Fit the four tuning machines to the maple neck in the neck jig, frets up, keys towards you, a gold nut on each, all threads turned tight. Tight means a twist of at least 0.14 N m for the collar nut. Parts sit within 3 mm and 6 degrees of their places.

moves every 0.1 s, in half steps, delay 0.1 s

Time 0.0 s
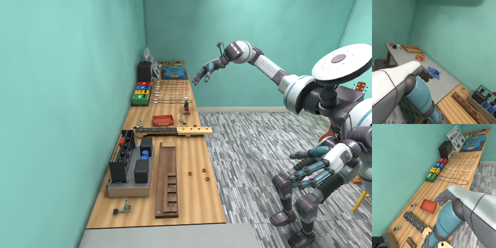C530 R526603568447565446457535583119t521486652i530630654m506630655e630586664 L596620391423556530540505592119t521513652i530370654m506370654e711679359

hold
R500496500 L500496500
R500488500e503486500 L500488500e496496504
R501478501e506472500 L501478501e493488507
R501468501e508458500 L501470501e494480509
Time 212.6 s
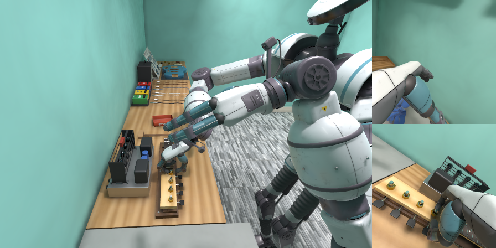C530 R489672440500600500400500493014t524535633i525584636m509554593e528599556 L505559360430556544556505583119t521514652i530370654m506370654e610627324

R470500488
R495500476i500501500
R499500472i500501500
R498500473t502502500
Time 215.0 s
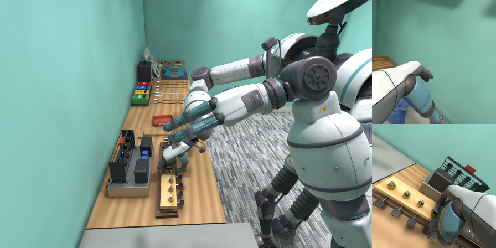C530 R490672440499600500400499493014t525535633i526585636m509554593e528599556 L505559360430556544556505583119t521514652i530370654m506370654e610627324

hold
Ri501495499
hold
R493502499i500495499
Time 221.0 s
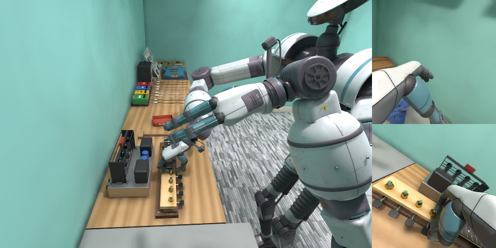C530 R488672440500600500400500493012t524535633i526580635m509554593e528598557 L505559360430556544556505583119t521514652i530370654m506370654e610627324

R483500481i500501500e491496480
R501500473t501501500i500503500
R495500470
R504500479t503501500
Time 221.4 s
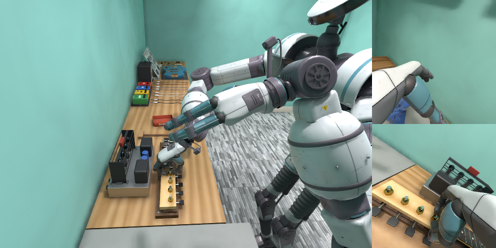C530 R484672436500600500400500493013t523534634i526581635m509554593e527598553 L505559360430556544556505583119t521514652i530370654m506370654e610627324

R535500495
R543502511
R522502521t499500500e505496518
R503504525
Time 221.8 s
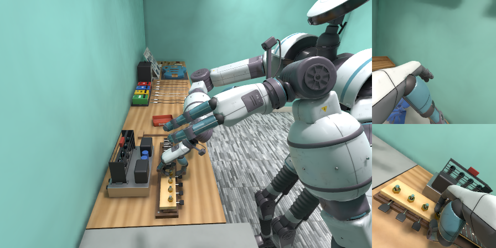C530 R490672435499600500400499493013t525535634i526583635m509554593e527600552 L505559360430556544556505583119t521514652i530370654m506370654e610627324

R502506530i499498500
R492504523i499496500
R465502511
R460500495i500496500
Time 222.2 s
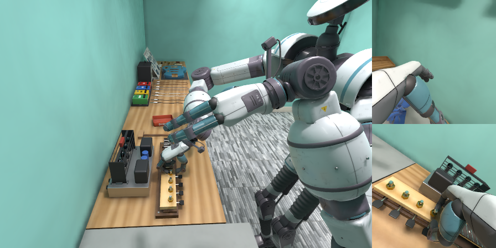C530 R488672440500600501400500493014t524534634i525583635m509554593e528599556 L505559360430556544556505583119t521514652i530370654m506370654e610627324

R483500481i500499500e490496479
R499500472i500501500
R497500469t502503499
R507500479
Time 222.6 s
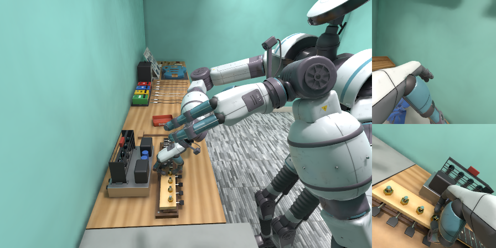C530 R484672436500600501400500493014t522533634i526581635m509554593e527598553 L505559360430556544556505583119t521514652i530370654m506370654e610627324

R534500494
R540502511t501502499
R520504519t501500500e506496517
R505504524t500499500
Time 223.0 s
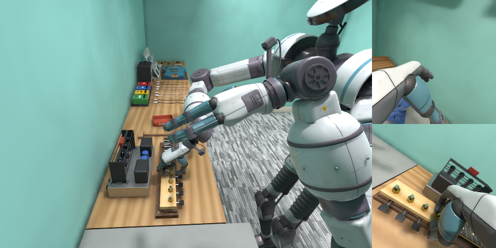C530 R489672435499600500400499493013t524535633i526583636m509554593e527600552 L505559360430556544556505583119t521514652i530370654m506370654e610627324

R505504530
R493504527
R465504513i500495498
R460502495i500496498
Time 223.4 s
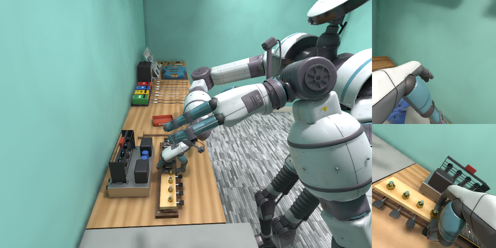C530 R488672440500600501400500493013t524534633i526582635m509554593e528598556 L505559360430556544556505583119t521514652i530370654m506370654e610627324

R483500481
R499500472i500500501e490498476
R497500469t503503499i500501501
R505500477
